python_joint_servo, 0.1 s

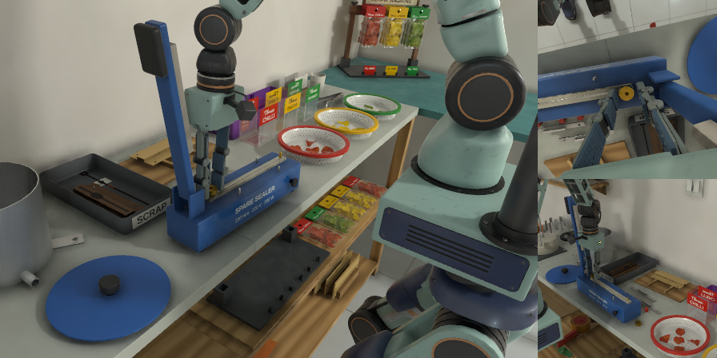R joints -15 25 10 119 -3 34 23, 413 183 887, 1 6 -100, -7 100 6, 34. Torso joints 345. Base. Camera -65 735 1307, 47 -74 -49, -82 -57 7
arm.servo_j([-0.260, 0.445, 0.180, 2.080, -0.051, 0.594, 0.397])
arm.gripper.move(0.034)
torso.move(0.345)
base.move(0.000, 0.000, 0.000)

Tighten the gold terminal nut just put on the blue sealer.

arm.servo_j([-0.163, 0.457, 0.295, 2.080, -0.144, 0.598, 0.011])
